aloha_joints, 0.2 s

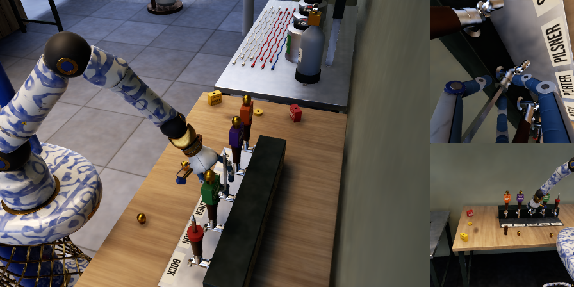R joints -24 37 10 111 -89 22 -7, 569 235 136, 56 1 -83, -42 86 -28, 42, tips 0 -29 146, 25 14 147, -25 14 146. Torso joints 571. Base. Camera 816 -451 941, -28 70 -66, 94 33 -4
[-0.419, 0.651, 0.177, 1.940, -1.554, 0.385, -0.130, 0.30, 0.000, -0.029, 0.146, 0.025, 0.014, 0.147, -0.025, 0.014, 0.146, 0.571, 0.000, 0.000, 0.000]

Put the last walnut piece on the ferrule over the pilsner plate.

[-0.392, 0.581, 0.231, 1.993, -1.399, 0.401, -0.267, 0.38, 0.000, -0.035, 0.146, 0.030, 0.017, 0.147, -0.031, 0.018, 0.146, 0.572, 0.000, 0.000, 0.000]
